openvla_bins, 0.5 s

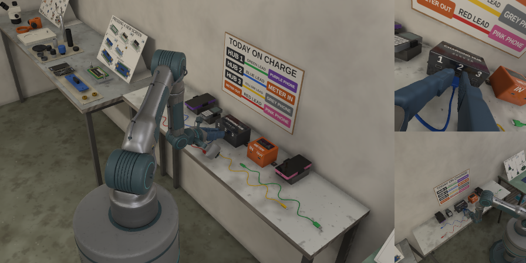R 107 12 1867, 77 -6 63, 60 39 -70, 14. Base. Camera 2024, 1 -80 -59

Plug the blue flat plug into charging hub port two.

133 126 131 128 129 129 21 128 128 128
